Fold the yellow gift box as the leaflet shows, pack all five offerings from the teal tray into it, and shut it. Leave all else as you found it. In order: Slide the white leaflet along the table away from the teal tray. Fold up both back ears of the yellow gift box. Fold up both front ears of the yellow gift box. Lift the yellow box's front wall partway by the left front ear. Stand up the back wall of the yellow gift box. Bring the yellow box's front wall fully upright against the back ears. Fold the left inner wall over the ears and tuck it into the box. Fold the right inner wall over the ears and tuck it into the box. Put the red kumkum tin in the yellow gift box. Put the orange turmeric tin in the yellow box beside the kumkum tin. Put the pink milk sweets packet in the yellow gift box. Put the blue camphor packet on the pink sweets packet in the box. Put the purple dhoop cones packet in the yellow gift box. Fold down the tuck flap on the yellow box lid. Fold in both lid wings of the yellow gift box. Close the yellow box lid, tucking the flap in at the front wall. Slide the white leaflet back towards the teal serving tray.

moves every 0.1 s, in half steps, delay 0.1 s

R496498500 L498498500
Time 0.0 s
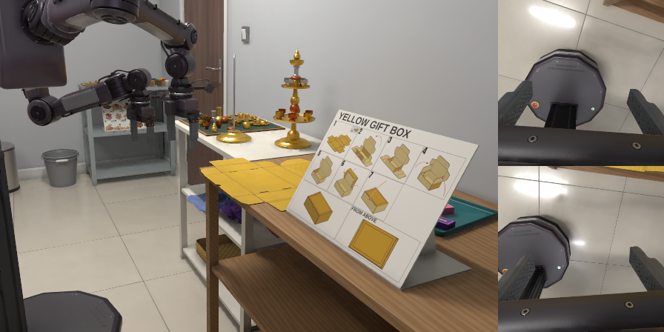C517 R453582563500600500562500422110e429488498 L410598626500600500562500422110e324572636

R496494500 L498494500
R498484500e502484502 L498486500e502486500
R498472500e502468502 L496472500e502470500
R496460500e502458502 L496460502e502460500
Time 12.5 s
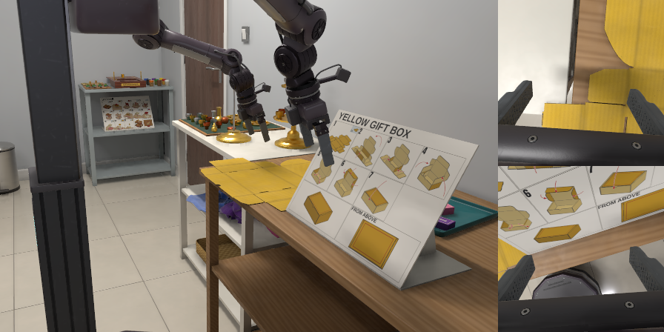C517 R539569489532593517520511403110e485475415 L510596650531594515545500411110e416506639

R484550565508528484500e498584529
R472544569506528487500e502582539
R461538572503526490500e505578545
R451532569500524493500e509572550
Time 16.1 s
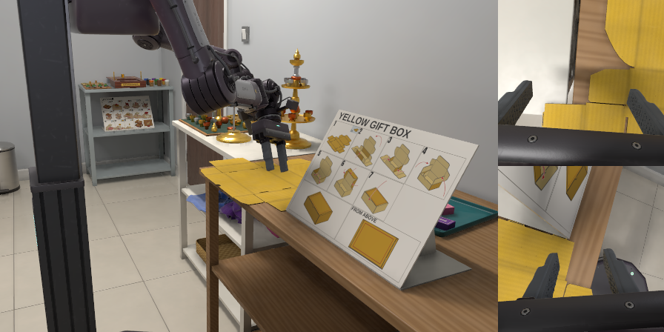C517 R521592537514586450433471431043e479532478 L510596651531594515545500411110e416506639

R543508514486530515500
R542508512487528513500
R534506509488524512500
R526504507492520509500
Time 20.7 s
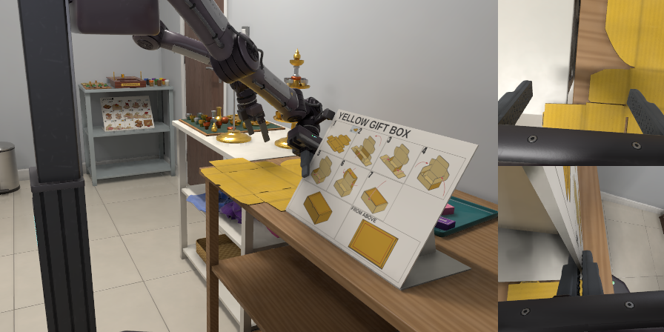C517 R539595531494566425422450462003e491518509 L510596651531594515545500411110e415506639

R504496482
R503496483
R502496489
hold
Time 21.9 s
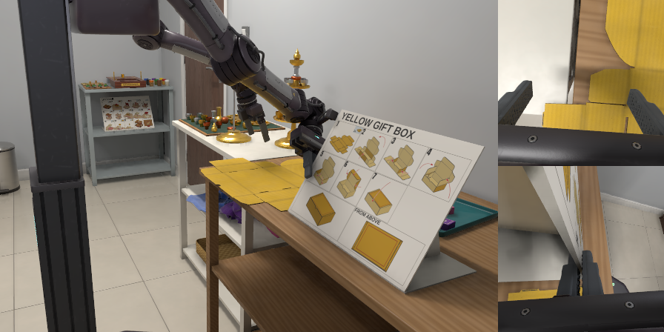C517 R540594529494566425422450462003e491519506 L510596651531594515545500411110e415506639

R524498442
R529496433
R532496428
R534496429
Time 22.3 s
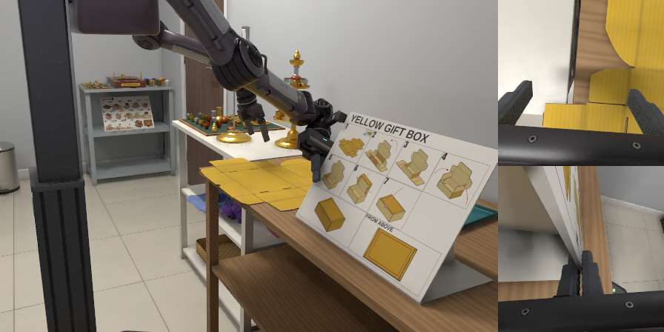C517 R545594518494567426422450462003e493522497 L510596651531594515545500411110e415506639

R531498430
R531498430
R531498430
R531498430
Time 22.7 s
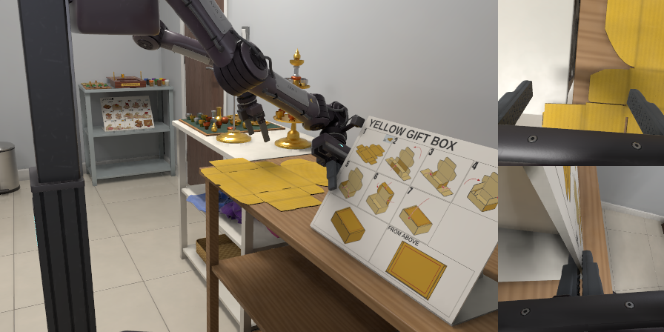C517 R553594503494567426422450462003e495522487 L510596651531594515545500411110e415506639

R532496428
R532496428
R531496430
R531498430
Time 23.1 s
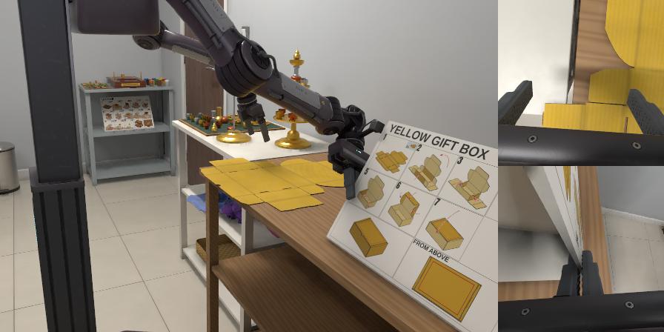C517 R560594488494567426422450462003e496522479 L510596651531594515545500411110e415506639

R531498430
R530496432
R529496433
R529496438
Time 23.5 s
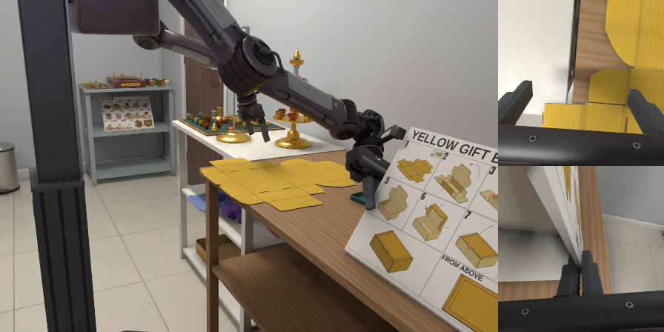C517 R568594473494567426422450462003e498520474 L510596650531594515545500411110e415506639

R521498454
R513500468498500499527e516484500
R503500483e512488503
R499496495e506494506
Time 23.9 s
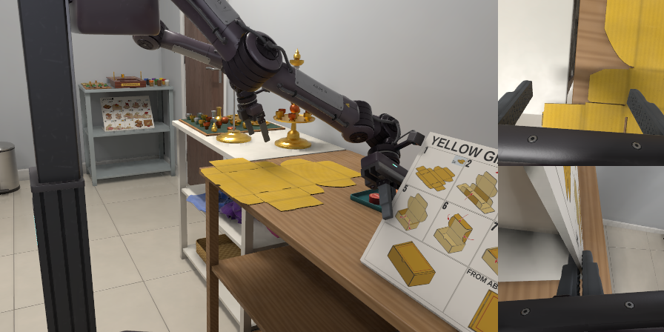C517 R573594462494566425422450462003e501517472 L510596650531594515545500411110e415506639

Re504496509
hold
hold
hold
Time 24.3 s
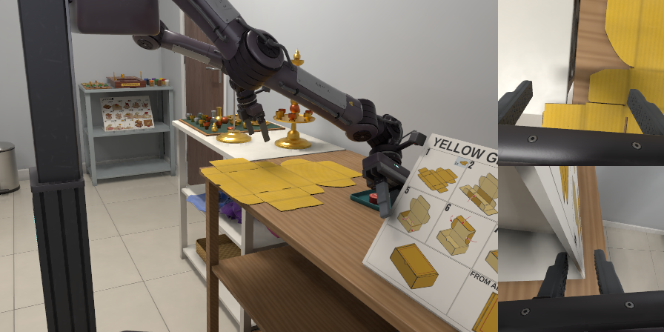C517 R573594462494566425422450462030e501517472 L510596650531594515545500411110e415506639

hold
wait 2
R495498501
hold
hold
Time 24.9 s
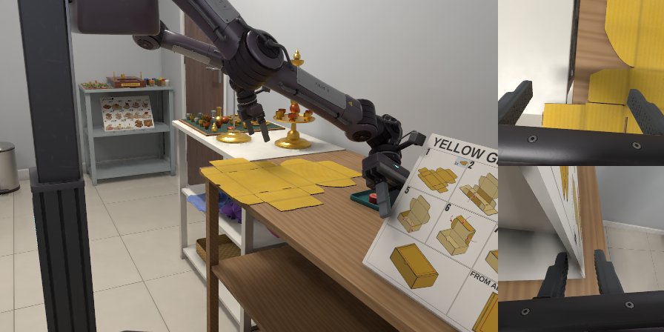C517 R573594462494566425422450462030e501517472 L510596650531594515545500411110e415506639

hold
R485498524
R474498550502498501470
R471498562504494500500
R475498560504488500500
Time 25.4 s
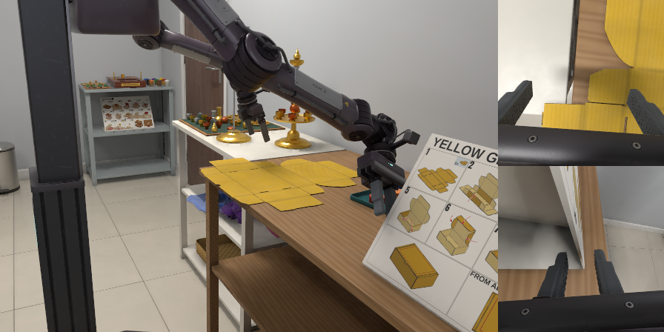C517 R571594467494567426422450461030e499518472 L510596650531594515545500411110e415506639

R480498563508478502500
R488500565514470504500
R490500566516468505500
R490502566516468505500
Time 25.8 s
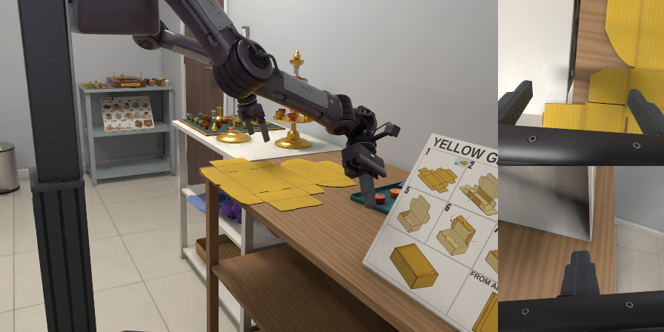C517 R567594482505571430430452447000e495522471 L510596651531594515545500411110e415506639

R492502568514468504500
R492500568514468504500
R489500568517468503500
R488500570517466503500
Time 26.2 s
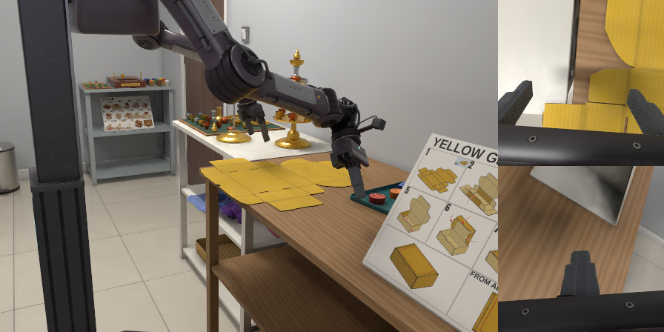C517 R565595497518579441448457426000e491524470 L510596651531594515545500411110e415506639

R489500568514466504500
R489500568514468504500
R491500569516468505500
R488502570516468505500
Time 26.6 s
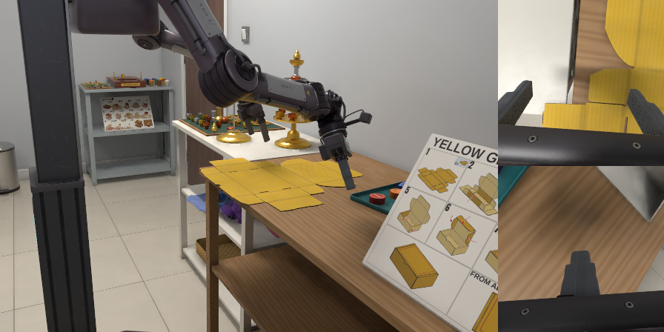C517 R563595512529585457469465411000e488526470 L510596650531594515545500411110e415506639

R488502570516468505500
R488500570515466502500
R486498569515466502500
R486498569516468505500e502500520
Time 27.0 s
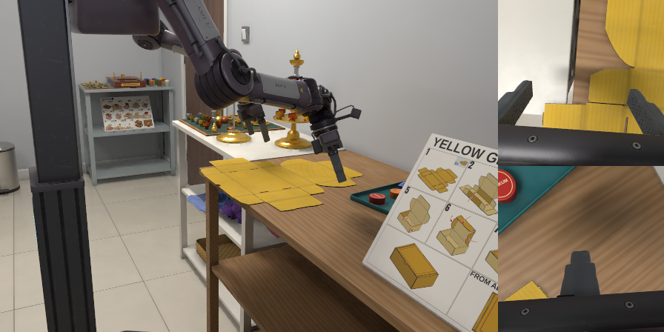C517 R561596528535590475494475403000e486527472 L510596651531594515545500411110e415506639

R488498570516468505500
R488498570516468505500
R485500571516466505500
R483498570517466503500
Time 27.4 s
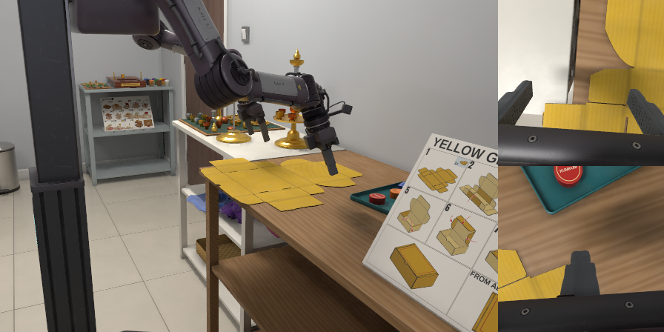C517 R558596544535593494519487403000e486528476 L510596651531594515545500411110e415506639

R483498570515468502500
R485498563514470504500
R490498539510482503500
hold
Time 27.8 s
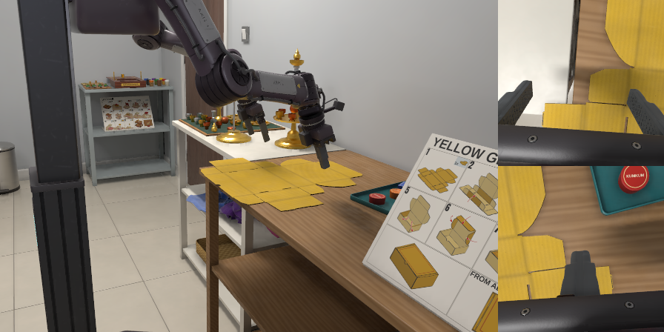C517 R555596560532594513543498410000e486528481 L510596651531594515545500411110e415506639

hold
R498498496500500500500
R498500496 L499498497500500500460
R499510497 L499508497500500500460
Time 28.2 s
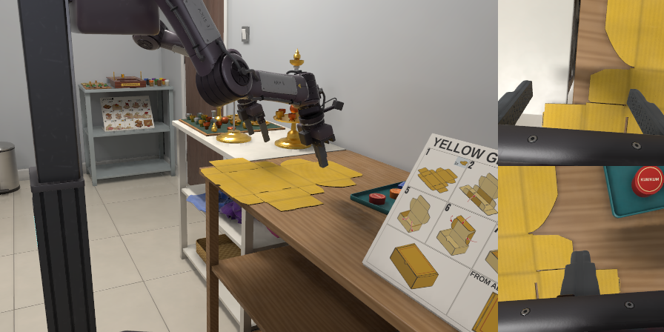C517 R555596561531594515545500411000e486528482 L510596651531594515545500411110e415506639

R501522498 L499520497500500500460
R499526497 L497526498500500500460
R499524497 L499524497500500500460
R499524497 L498524499500500500460
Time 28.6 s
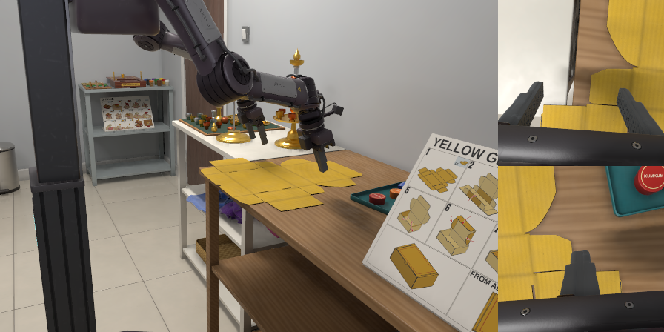C517 R555600561531594515545500411000e487528482 L510600651531594515545500411078e416507638

R499524497 L498524499500500500460
R499524497 L498524496500500500460
R499526497 L498524496502500501465
R499526497 L498524499
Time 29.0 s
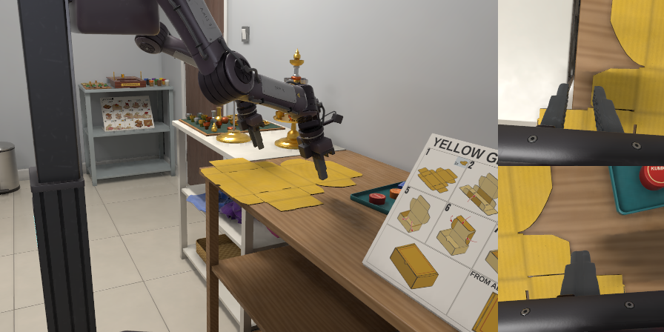C517 R555606561531594515545500411000e487527484 L510606651530594515545500411020e418509636

R499526497 L499524497
R499524497 L498524499
R499524497 L497524498
R498520499 L498520496
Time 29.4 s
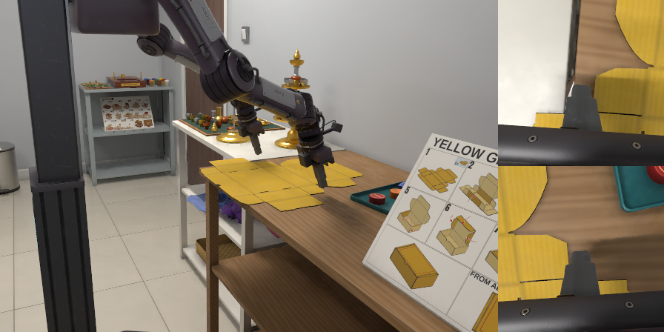C517 R555612561531594515545500411000e488527486 L510612651530594515545500411000e421511633

R497518498 L498516496
R497516498 L500516496
R497516498 L500516496
R498508499
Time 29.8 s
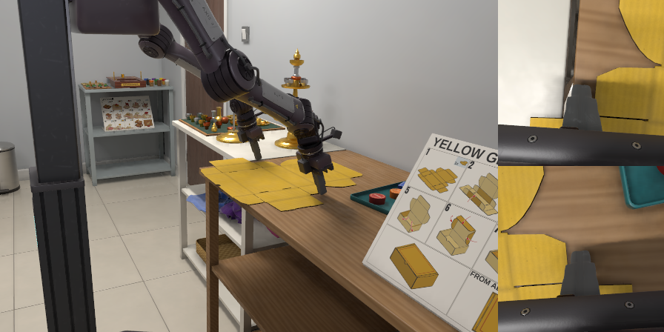C517 R555617561531594515545500411000e488526488 L510617651530594515545500411000e423513631

hold
hold
R496500502 L501500494
R495500509 L505500489
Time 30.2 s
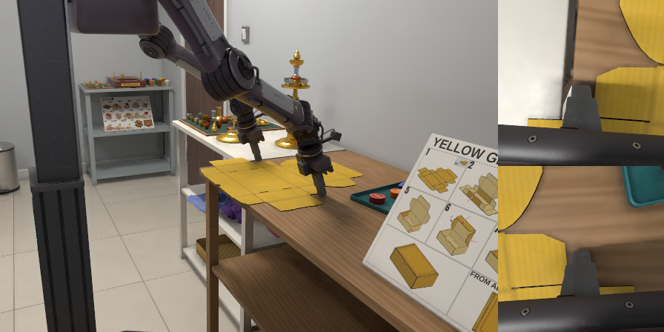C517 R555617561531594515545500411000e488526489 L510617650530594516545500411000e423513630

R493498512 L507500485
R492498514 L508498484
R496496507 L507496485
R497494501 L504494490
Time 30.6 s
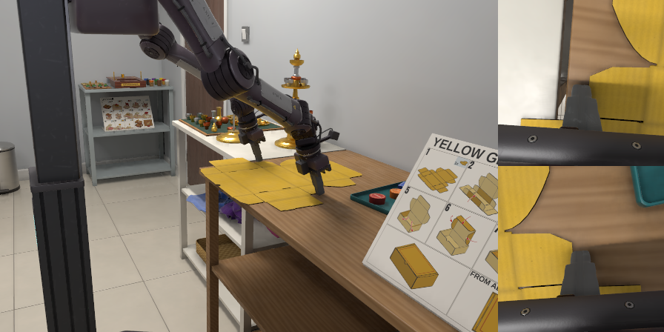C517 R554617564531594515545499411000e488526491 L511617649529594516545501411000e424513630

R497492501 L504492490
R496490502 L501488491
R494480506 L502480489
R493470507 L503472488
